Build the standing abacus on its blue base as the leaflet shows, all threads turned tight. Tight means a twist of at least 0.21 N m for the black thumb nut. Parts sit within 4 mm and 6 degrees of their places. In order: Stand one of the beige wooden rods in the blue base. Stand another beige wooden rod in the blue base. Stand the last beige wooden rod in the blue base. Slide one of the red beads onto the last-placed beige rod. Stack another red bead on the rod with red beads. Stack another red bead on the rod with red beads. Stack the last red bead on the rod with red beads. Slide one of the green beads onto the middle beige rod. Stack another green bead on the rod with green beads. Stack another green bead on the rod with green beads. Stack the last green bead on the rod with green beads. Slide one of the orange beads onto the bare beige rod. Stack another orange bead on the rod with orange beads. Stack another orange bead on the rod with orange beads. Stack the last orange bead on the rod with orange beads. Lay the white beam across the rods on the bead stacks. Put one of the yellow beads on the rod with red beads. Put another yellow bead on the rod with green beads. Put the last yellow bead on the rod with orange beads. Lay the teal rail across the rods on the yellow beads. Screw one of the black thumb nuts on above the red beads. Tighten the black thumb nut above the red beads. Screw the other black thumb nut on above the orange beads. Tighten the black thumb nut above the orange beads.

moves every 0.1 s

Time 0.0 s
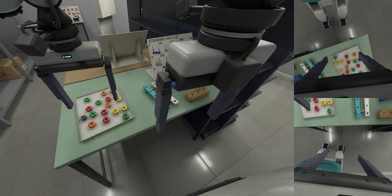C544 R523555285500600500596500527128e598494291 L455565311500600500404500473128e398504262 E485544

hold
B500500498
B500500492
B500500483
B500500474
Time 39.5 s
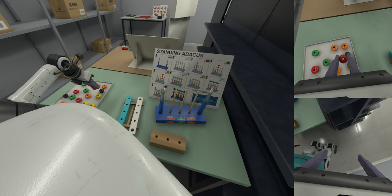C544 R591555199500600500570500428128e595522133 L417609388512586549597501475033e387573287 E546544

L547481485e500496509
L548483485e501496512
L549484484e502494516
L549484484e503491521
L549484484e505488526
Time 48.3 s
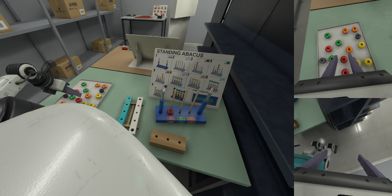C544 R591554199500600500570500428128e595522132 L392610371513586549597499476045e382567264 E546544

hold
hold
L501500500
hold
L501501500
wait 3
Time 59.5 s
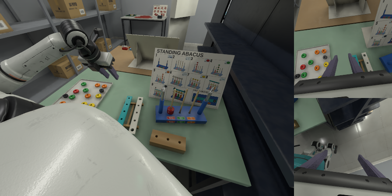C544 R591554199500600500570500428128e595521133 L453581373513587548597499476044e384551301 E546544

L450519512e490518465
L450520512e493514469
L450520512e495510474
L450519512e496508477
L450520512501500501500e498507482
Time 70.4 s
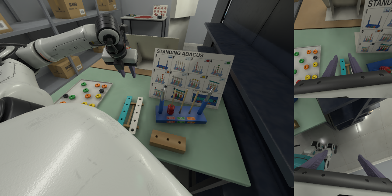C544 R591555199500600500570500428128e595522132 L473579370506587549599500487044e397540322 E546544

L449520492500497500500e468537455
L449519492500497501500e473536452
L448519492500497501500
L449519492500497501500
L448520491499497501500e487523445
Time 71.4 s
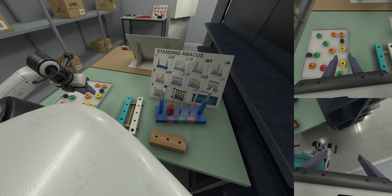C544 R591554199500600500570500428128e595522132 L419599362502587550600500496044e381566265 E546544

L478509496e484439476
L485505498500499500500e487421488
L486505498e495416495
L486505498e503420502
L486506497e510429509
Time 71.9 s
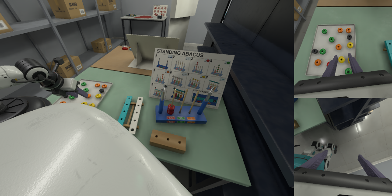C544 R591554199500600500570500428128e595521133 L407604360501587550600500498044e377526260 E546544

L482507497500499500500e515435515
L472511495500498499500e518445517
L462514494500498500500e513468511
L464512494e505489503
L474509496501499500500e502496502
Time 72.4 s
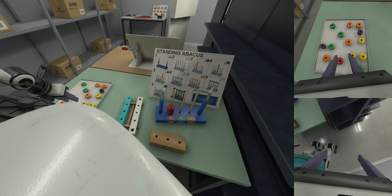C544 R591555199500600500570500428128e595522132 L391609357499587549600500501044e383504266 E546544

L486505498e502496503
L496502499
hold
hold
L500511500
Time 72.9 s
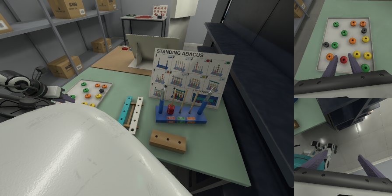C544 R591554199500600500570500428128e595521133 L387611356499587550600500502044e384502266 E546544

L500522499
L500523499
L499517500
L500509500
L500503500
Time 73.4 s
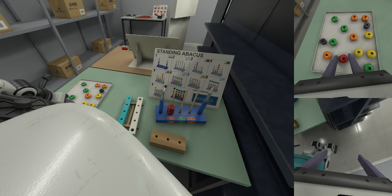C544 R591554199500600500570500428128e595521133 L387620356499586550600500502044e381509269 E546544

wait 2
L500500500500500500460
L500500500500500500460
L500500500500500500460
hold
L500500500500500500466
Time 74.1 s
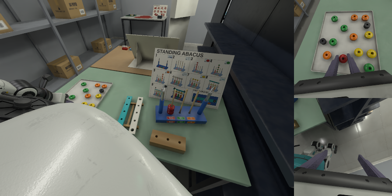C544 R591554199500600500570500428128e595521132 L387620356499587550600500502034e381509269 E546544

hold
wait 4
L507483501
L515467503
L530467505499502500500
L543477508500503500500
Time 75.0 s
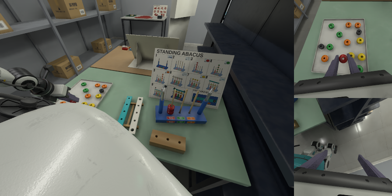C544 R590554199500600500570500428128e595521133 L397609358500587549600500500034e384502268 E546544

L549483510500503500500
L551485510500503499500
L551486508500503499500
L552486506501503500500
L552486504501503500500
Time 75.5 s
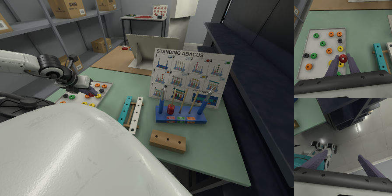C544 R591554199500600500570500428128e595521133 L425600362502587550600501495034e384504276 E546544

L552486503500503499500
L552486501500503499500
L552486499500503500500
L552486498
L552486498500502499500
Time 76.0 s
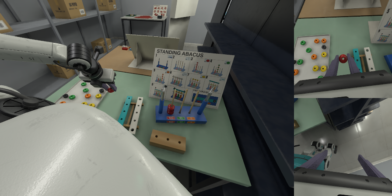C544 R591554199500600500570500428128e595521133 L451593362504587550600501491034e385511295 E546544

L552486498500503499500
L551486498500503500500
L551486498500503500500
L551486498500503500500
L551486497500502500500
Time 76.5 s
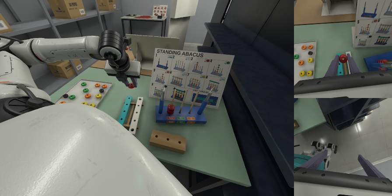C544 R591554199500600500570500428128e595521132 L479585361507587549599500485034e399532324 E546544

L551486495500502500500e564558546
L552486493501503500500e569540536
L552486491501503500500e567518528
L552486489501503500500e561498521
L551485488500503500500e555483515
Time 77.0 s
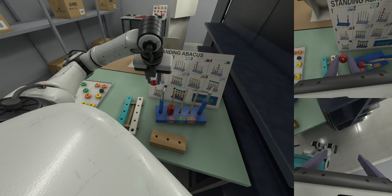C544 R591554199500600500570500428128e595522132 L510576356509587549598501480034e435549343 E546544

L550486487500503499500e549478510
L549487486500503499500e545477506
L541488488500503499500e537477502
L530491491e526480500
Re500501500 L516496495e512488499
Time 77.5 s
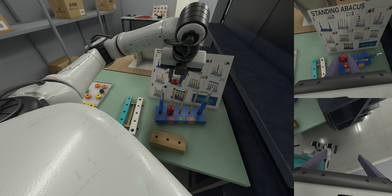C544 R591555199500600500570500428128e595522132 L532571350511587549597500477034e458538346 E546544

hold
L500500500
hold
L499500498
L497502487e499494500
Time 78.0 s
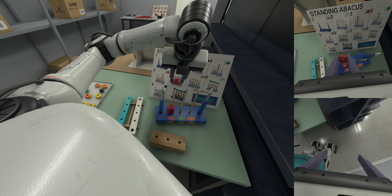C544 R591555199500600500570500428128e595522132 L532570349512587548597500476034e459536346 E546544

L495505478e498486500
L496507482e500487499
L498509491e498495500
L499513497e496497500
L500517499e494493500
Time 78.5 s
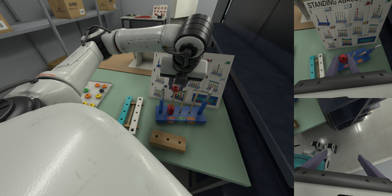C544 R591554199500600500570500428128e595522132 L530576342512587548597500477034e458531346 E546544

L500525500e494495500
L500536501e494504501
L500543501
L500543500
L500535499
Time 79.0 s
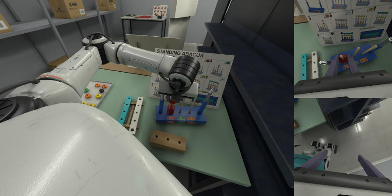C544 R591555199500600500570500428128e595522132 L530596343511587548597500477034e457535346 E546544

L500524499500501500510
L500512500500501500507
hold
hold
hold
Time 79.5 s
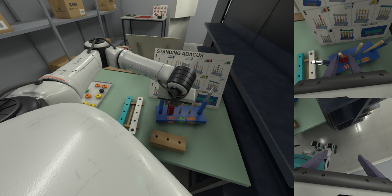C544 R591555199500600500570500428128e595522132 L530601343512587548597500476041e456539346 E546544

hold
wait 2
L500481500
L500462500
L500452499e500475499
L499450501
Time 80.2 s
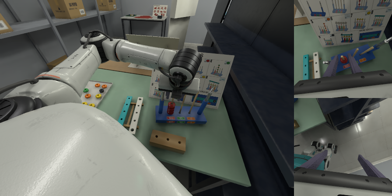C544 R591555199500600500570500428128e595522133 L530590343512587548597500476041e456532346 E546544

L496450505e495472497
L491455511500499500504e488473496
L480470524500497500500e474485497
L471485536500496500500
L466495540500496500500
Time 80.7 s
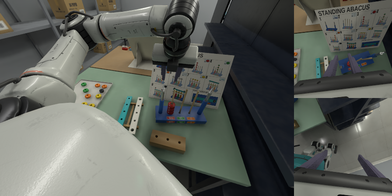C544 R591555199500600500570500428128e595522133 L522567353511587548598500479044e445523344 E546544

L464501538500496501500
L461506534501496501500
L457509529501496500500
L454512524501495500500
L453514519500495500500
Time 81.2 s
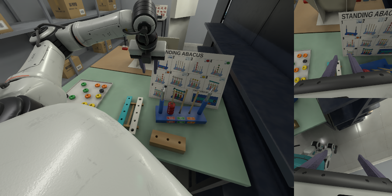C544 R591555199500600500570500428128e595522132 L500571370507587549599500487045e422530339 E546544

L452516514500496500500
L451517512500496500500
L451518511500496501500
L452518510500496501500
L452518510500496500500
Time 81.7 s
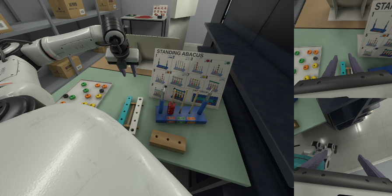C544 R591555199500600500570500428128e595522132 L473580377503587550600500494045e400537325 E546544

L451518510500496500500e471511466
L451518510500495500500e473512466
L452518510500495500500e478510468
L452518510500496501500e481508469
L451519510500496501500
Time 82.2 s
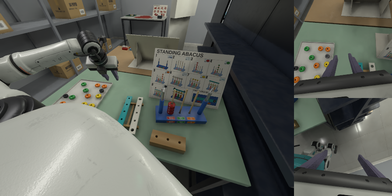C544 R591554199500600500570500428128e595522132 L449589382500587549600500502045e386542306 E546544

L451518511501496500500
L451518510501496500500
L452518510500496500500
L452518510500496500500e493505480
L451518510500496500500e495507483
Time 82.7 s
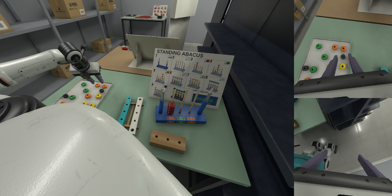C544 R591555199500600500570500428128e595522132 L422600388496587550600500509045e380544293 E546544

L452517510500496501500
L453518510500496501500
L455517509500496500500
L465513506501497500500e499504495
L477508504501498500500e500506498
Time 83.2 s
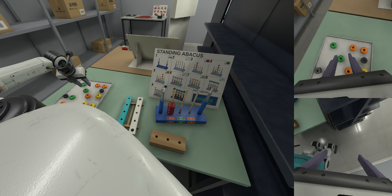C544 R591555199500600500570500428128e595522132 L396610393492587549599500516045e379546288 E546544

L489504502
hold
hold
hold
L500511501
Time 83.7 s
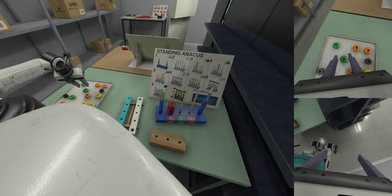C544 R591554199500600500570500428128e595522133 L392611393492587549599499517045e379546288 E546544

L501521501500501501500
L501522501
L501517500500501500500
L501509500
hold
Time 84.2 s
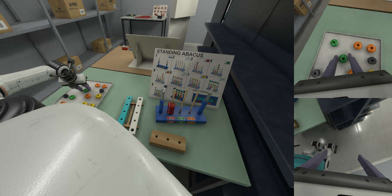C544 R591554199500600500570500428128e595522132 L392620394492587549599500516045e379547289 E546544

hold
L500500500500500500460
L500500500500500500460
L500500500500500500460
L500500500500500500460
L500500500500500500490
L500500500500500500490
L500500500500500500490
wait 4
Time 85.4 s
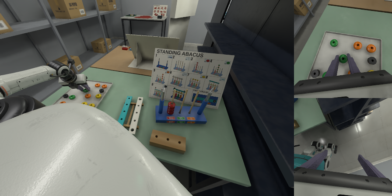C544 R591555199500600500570500428128e595522132 L393620394492587549599500516033e379547289 E546544

L506483498e499500497
L514467496e499498497
L529468491e499496498
L541477487e500495502
L548483486e502497508
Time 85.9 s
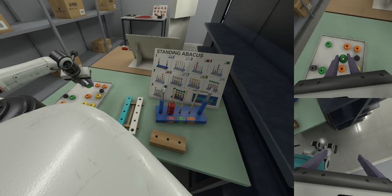C544 R591555199500600500570500428128e595522133 L407607389492586550599500516033e379545288 E546544

L550486486e503497512
L550486486e505496517
L550487485e507496521
L550487485e509498524
L550487485e513498529
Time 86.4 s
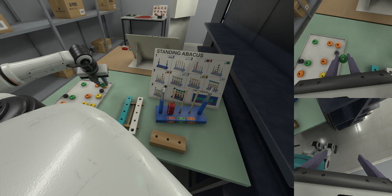C544 R591555199500600500570500428128e595522133 L435599381492586550599500516033e382544298 E546544

L550487486500499499500
L550487486
L550487485
L550487485
L549487485
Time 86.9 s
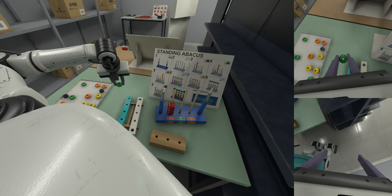C544 R591555199500600500570500428128e595522132 L459592374492586550599500517033e394540318 E546544

L550487485
L550487485
L550487485499500500500
L550487485
L550487485e553485525
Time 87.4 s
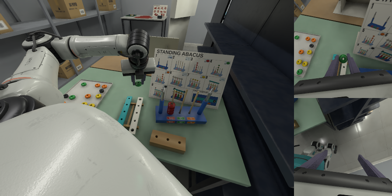C544 R591555199500600500570500428128e595522132 L487585366491587549599500517033e418533337 E546544

L549486486e553482519
L549486486
L550487485
L550487484e552478504
L550487485e551466496
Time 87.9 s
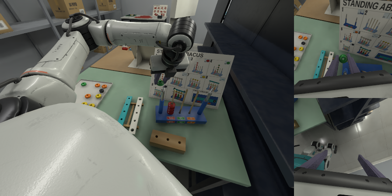C544 R591555199500600500570500428128e595521132 L514578357491587549599501517033e448523344 E546544

L550486485e549464490
L548486485500500499500e547474488
L545487487e544486488
L534491490e533493490
L522495493e520493492
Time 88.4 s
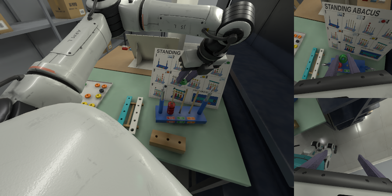C544 R590554199500600500570500428128e595521133 L540570350491587549598501518033e473511339 E546544

L510497497e508493495
hold
L500500501
hold
L500501498
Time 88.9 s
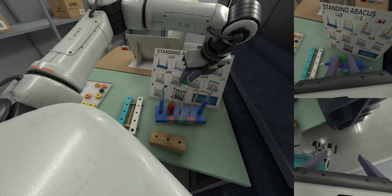C544 R591554199500600500570500428128e595522132 L541570349491587549598500517033e475509337 E546544

L503503489
L505505481
L504508485
L502511494
L500515499
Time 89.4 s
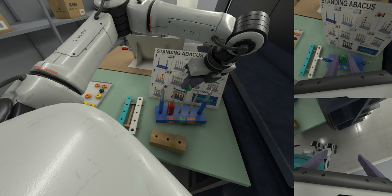C544 R591554199500600500570500428128e595522133 L543574344491587549598500518033e479510336 E546544

L500519499
L499529498
L499541497
L500548497
L500549498
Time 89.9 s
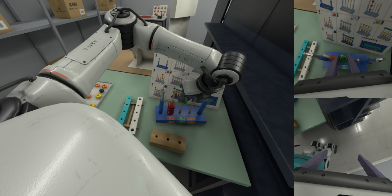C544 R591554199500600500570500428128e595522132 L543592343491586549598500518033e481519338 E546544

L500548499e507521502
L500545500e507520501
L500535500e506516500
L500524500500500500510
L500512500500500500505
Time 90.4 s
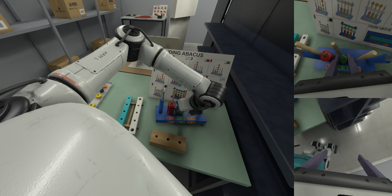C544 R591554199500600500570500428128e595521133 L543614342491586549598501518033e485528339 E546544

hold
L500500500
hold
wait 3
L500480500
L500459500
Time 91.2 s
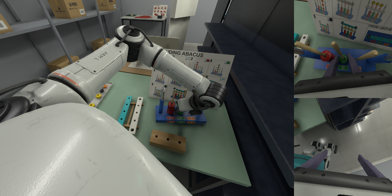C544 R590554199500600500570500428128e595521132 L543611342491586549598500517038e484527339 E546544

L500449500
L500447500
L499445500
L498446501
L493450504e488475496
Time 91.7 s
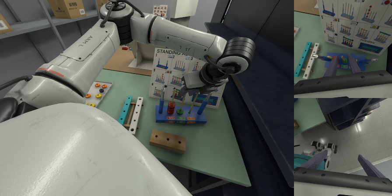C544 R591554199500600500570500428128e595521133 L542581342491587549598500517038e479514338 E546544

L484457509500500500506e478475498
L470477516e465485504
L458497523
L452509526
L452512526
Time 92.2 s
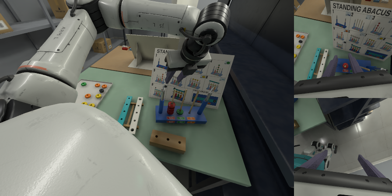C544 R591554199500600500570500428128e595522132 L527571350492587549599500517044e458509341 E546544

L453513525
L453514525
L452514525e450517496
L452514525
L453513525
